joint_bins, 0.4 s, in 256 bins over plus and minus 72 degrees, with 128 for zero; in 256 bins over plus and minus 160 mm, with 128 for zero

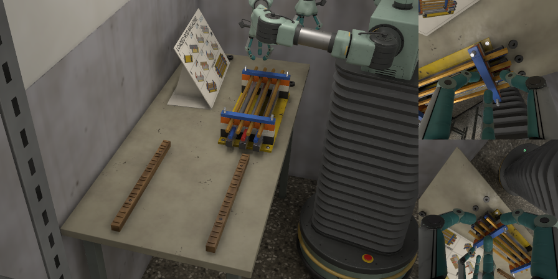R joints 105 34 -90 121 -112 111 112, 401 -122 236, 1 0 -100, -48 88 0, 47, tips 0 -31 133, 27 15 133, -27 16 133. L joints 95 13 -93 81 -119 110 -40, 533 28 171, -3 1 -100, 31 -95 -2, 40, tips 0 32 146, 22 -13 146, -23 -13 146. Torso joints 386. Base. Camera -139 1824 1119, 37 -72 -58, -89 -45 0

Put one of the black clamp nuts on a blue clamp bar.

128 128 128 128 128 128 128 84 128 128 128 128 128 128 128 128 128 123 105 126 97 127 122 127 77 128 128 129 131 126 129 125 126 129 128 128 128 128
